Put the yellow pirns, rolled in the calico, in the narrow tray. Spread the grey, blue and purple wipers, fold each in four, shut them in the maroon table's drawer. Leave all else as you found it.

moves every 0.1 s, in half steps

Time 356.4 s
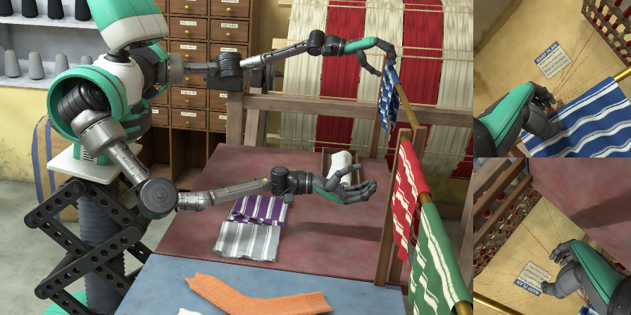C523 R586637544576436486563577488049t515515624i521579625m504579625r487580622l472581609e456650530 L616584633573567486434574512039t515480625i521426626m504426625r488426621l472424609e498601685

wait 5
L497498499
hold
hold
hold
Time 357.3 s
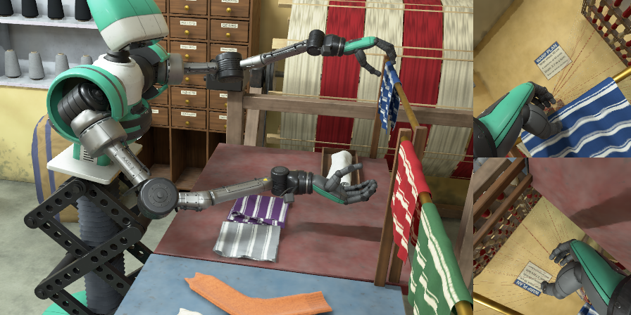C523 R586637544576436486563577488049t515515624i521579625m504579625r487580622l472581609e456649530 L616584633573567486434574512039t515480625i521426626m504426625r488426621l472424609e498602685

L503500501
L506502499
L511506499
L514510497
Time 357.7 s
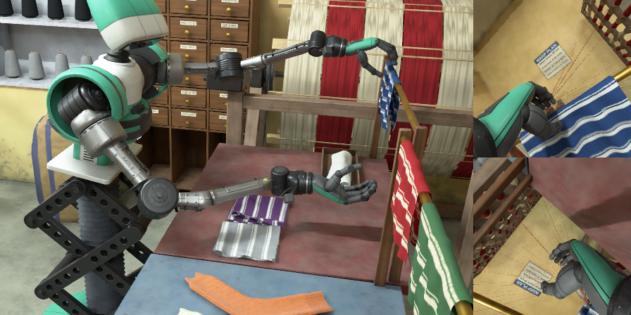C523 R586637544576436486563577488049t515515624i521579625m504579625r487580622l472581609e456649530 L617585633573567487434574512039t515480625i521426626m504426625r488426621l472424609e498601684

L516512496
L516514496
L510512497
L504514498
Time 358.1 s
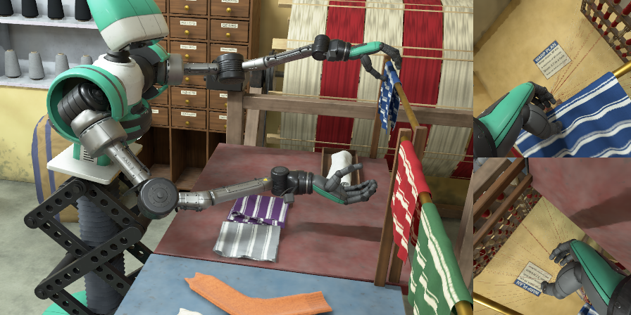C523 R586637544576436486563577488049t515515624i521579625m504579625r487580622l472581609e456649530 L620587632573567487434574512039t515480625i521426626m504426625r488426621l472424609e499602681

L498512501
L498510501
L497506499
hold
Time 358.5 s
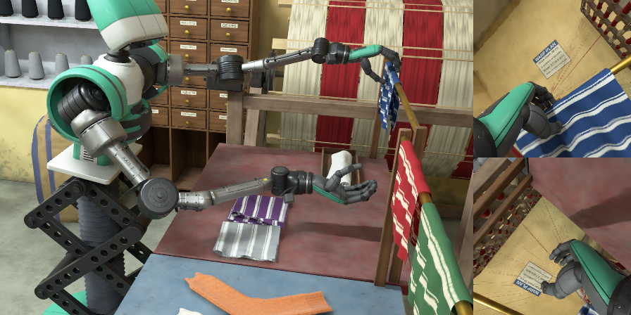C523 R586637544576436486563577488049t515515624i521579625m504579625r487580622l472581609e456649530 L620590632573567486434574512039t515480625i521426626m504426625r488426621l472424609e499603682

L498502496
L496500493
L494500485
L495498478
